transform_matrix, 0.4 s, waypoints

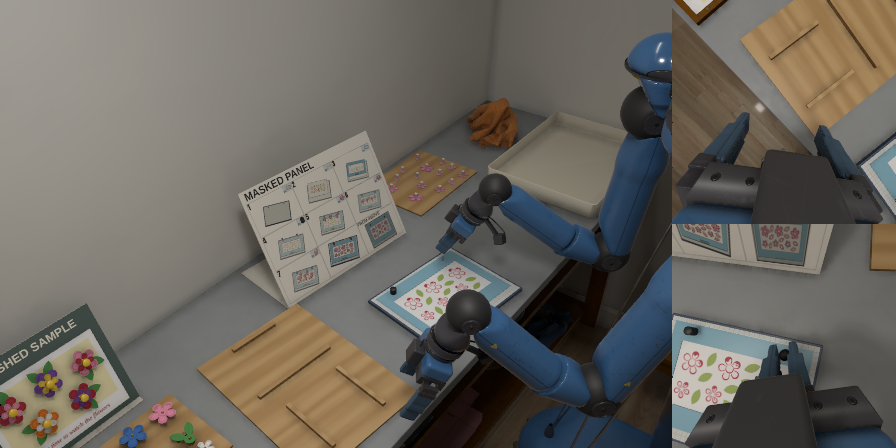R 477 -258 65, 47 -17 -87, -33 -94 0, 15. L 547 263 122, 42 2 -91, 5 -100 0, 94. Base. Camera 536 1093 1107, 13 -80 -59, -99 -12 -4
right matrix: 0.817 -0.331 0.472 0.477 -0.287 -0.943 -0.166 -0.258 0.500 0.000 -0.866 0.065; gripper: 0.015
left matrix: 0.906 0.046 0.422 0.547 0.044 -0.999 0.015 0.263 0.422 0.004 -0.907 0.122; gripper: 0.094
base: 0.000 0.000 0.000

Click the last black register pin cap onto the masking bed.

right matrix: 0.812 -0.350 0.468 0.477 -0.301 -0.937 -0.179 -0.258 0.501 0.005 -0.865 0.056; gripper: 0.000
left matrix: 0.906 0.046 0.422 0.547 0.044 -0.999 0.015 0.263 0.422 0.005 -0.907 0.122
